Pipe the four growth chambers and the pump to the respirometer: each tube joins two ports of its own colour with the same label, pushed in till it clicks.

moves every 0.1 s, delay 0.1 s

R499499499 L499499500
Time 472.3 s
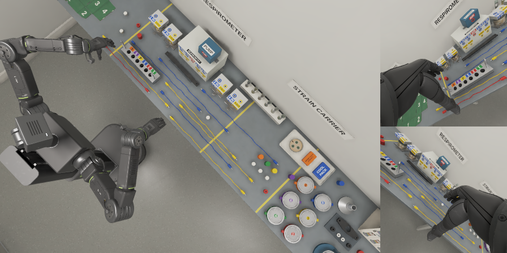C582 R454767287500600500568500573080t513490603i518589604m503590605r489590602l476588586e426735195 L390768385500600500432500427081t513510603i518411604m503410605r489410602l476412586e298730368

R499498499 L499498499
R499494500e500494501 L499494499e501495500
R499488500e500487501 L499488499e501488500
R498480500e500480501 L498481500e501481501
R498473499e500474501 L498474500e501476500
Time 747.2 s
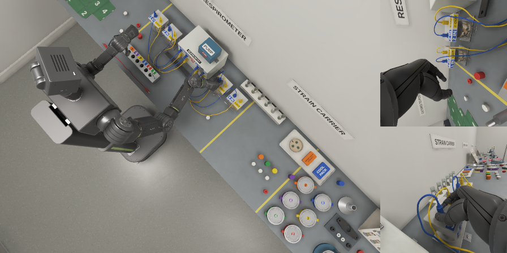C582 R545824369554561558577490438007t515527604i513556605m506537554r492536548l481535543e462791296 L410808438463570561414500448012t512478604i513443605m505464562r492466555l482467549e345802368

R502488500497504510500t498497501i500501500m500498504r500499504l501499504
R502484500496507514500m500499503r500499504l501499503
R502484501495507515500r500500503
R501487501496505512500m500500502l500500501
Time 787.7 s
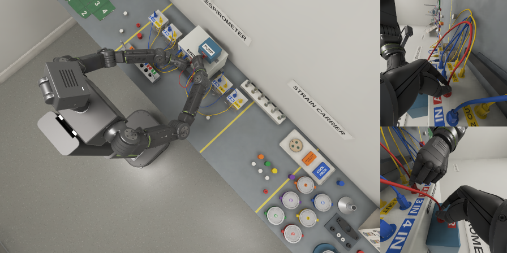C582 R515808395541566563433474570000t517532604i514547605m505538552r492535547l482535543e485781285 L497827395561567542433516572000t514471605i514456606m505463557r491465550l482466546e384786386

Lt499491498i501509497
Lt500490497i502510496l501500499
Lt500489497i502511496m500500499r500499499
Lt500488496m500500498r500499498l500499499
L502502502i502512495l500499499
R503500502 Lm500500498r500499498l500499498
R499499500r500501499 L501502502
R497499498t497506498i501495498m500500501r500500501l500500501 L500502501t499492497i501508497m500500501r500501500l501500500
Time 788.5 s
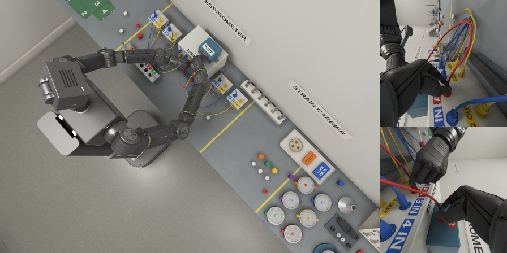C582 R515808395541566563433474570000t517532604i514547605m505538552r492535547l482535543e485781285 L497827395561567542433516572000t514471605i514456606m505463554r491464548l482465544e384786386

R497499497t497498500i500503500m500499505r500500503l501498502 L499502501t499499499i500498500m500501504r500502503l501501503
R497499497t497492500i499509500m500499506r500498507l500499504 Lt499506500i499490500m500501507r500502506l501502505
R497499497t497491500i499509501m500499507l500499506 L498500500t499507500i499488500m500501506l500501503
R494494492t498492500 L494494496t499508500i499488499m500500504r500500504
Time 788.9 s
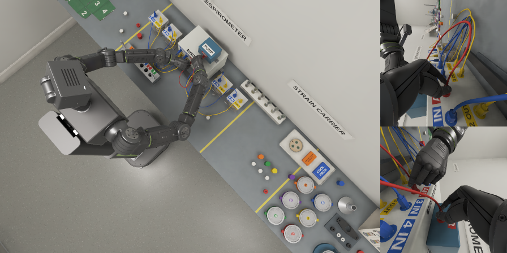C582 R515808394541566563434474570002t514529604i514550605m506537557r492535551l482533545e485781283 L497828395561567542433515572001t514472604i514453606m505464558r492466551l482466546e383786386

R489487486t499496500m500499503r500500502 L490485492t499504500i499494500l500500501
R486477478t500499500m500500502 L491469495501499499500t500501500i500499500r500500502
R484468473501500500500r500500501 L497453502501499498500l500500501
R484466469501499500500 L501442508501498497500l500500501
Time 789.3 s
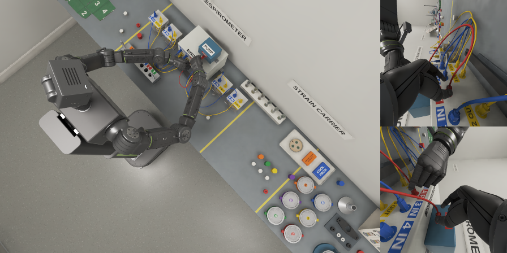C582 R513805391541566563434475570012t512522604i513556606m506536562r492534555l482533550e486782278 L495824394561567542433515572013t512479605i513442605m505464562r492466555l482467548e381787386

R483467466502499500500 L501438510l500500501
R480477462 L485448501500499498500e487497508
R475486458 L466463489e470505503
R471495456500500500500 L449479477500501499500l501500501e454512497
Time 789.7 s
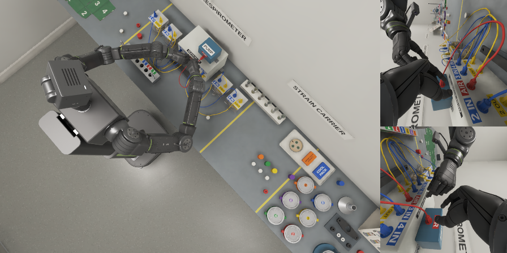C582 R508796381541565564433474570012t513522604i513557606m506537562r492534555l482533550e487781267 L495807396562566544432517571012t513478605i513443605m505464562r492466556l482467549e379785389

R469499455 L439490470500501501500
R468499454499500500500 L438494470
R468498453498500500500 L442495472499501502500
R472496459 L454493479499501502500
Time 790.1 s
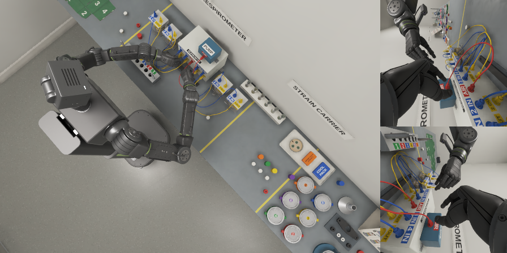C582 R499794367542565564434474570012t513522604i513557606m506537562r492534555l482533550e485782252 L478801389562566543432517572012t513478605i513443605m505464562r492466556l482467550e364789388

R479495468e491496469 L467492486
R487496479 L480493492
R493498489 L490496496500500501500
hold
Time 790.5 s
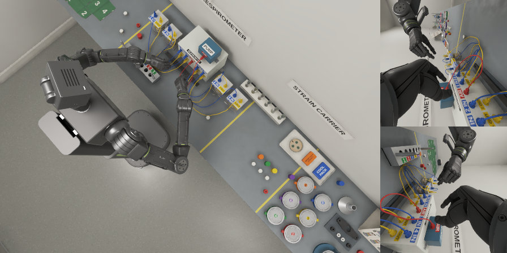C582 R492793356542566563434475570012t513522604i513557606m506537562r492534555l482533550e482781241 L466799383561567542433516572012t513478605i513443605m505464562r492466556l482467550e353789387

hold
hold
hold
hold
L498499499
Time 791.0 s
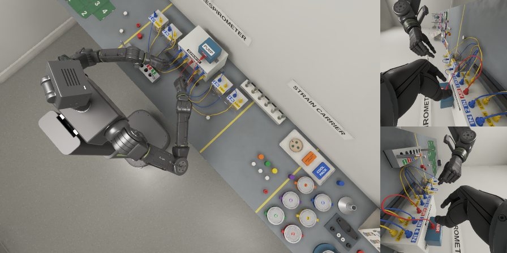C582 R491793355541566563434475570012t513522604i513557606m506537562r492534555l482533550e482780240 L466799383561567543432515572012t513478605i513443605m505464562r492466556l482467550e353789387

L497498499
hold
L497498499
hold
hold
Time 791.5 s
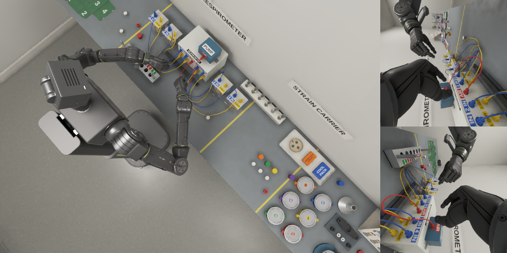C582 R491793355541566563434475570012t513522604i513557606m506537562r492534555l482533550e482780240 L465798383561567542432515572012t513478605i513443605m505464562r492466556l482467550e352789387

hold
hold
hold
hold
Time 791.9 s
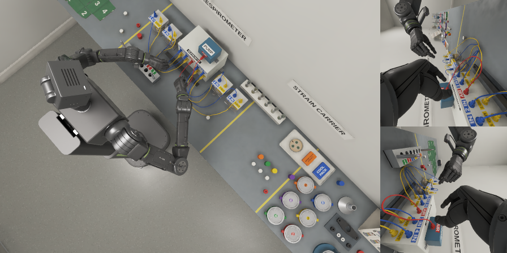C582 R491793355541566563434475570012t513522604i513557606m506537562r492534555l482533550e482780240 L465798383561567543432515572012t513478605i513443605m505464562r492466556l482467550e352789387

hold
hold
hold
hold
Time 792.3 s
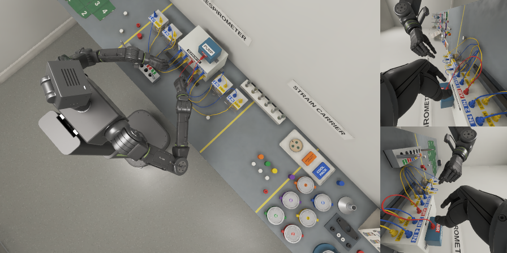C582 R491793355541566563434475570012t513522604i513557606m506537562r492534555l482533550e482780240 L465798383561567543432515572012t513478605i513443605m505464562r492466556l482467550e352789387

done
